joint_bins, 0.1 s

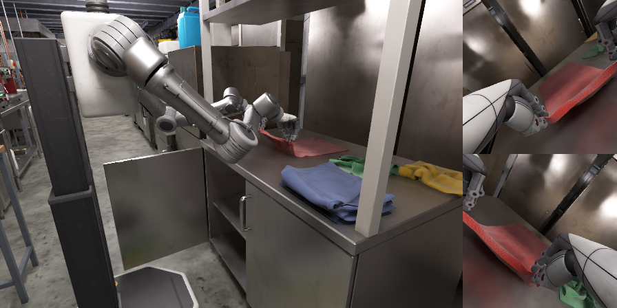R joints 39 23 -47 89 5 -62 53, 754 -82 960, 26 3 -97, 96 14 26, 0, tips 17 39 135, 25 54 136, 7 55 135, -11 51 132. L joints 31 18 -28 91 5 -63 33, 753 148 963, 26 -4 -97, -96 13 -26, 0, tips 17 -40 135, 25 -55 136, 8 -57 136, -11 -51 132. Torso joints 841. Base. Camera 13 -984 1280, 42 85 -32, 89 -45 -2

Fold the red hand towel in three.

128 128 128 128 128 128 128 0 128 128 128 128 128 128 128 128 128 128 128 128 128 128 128 128 128 128 128 0 128 128 128 128 128 128 128 128 128 128 128 128 128 127 129 128
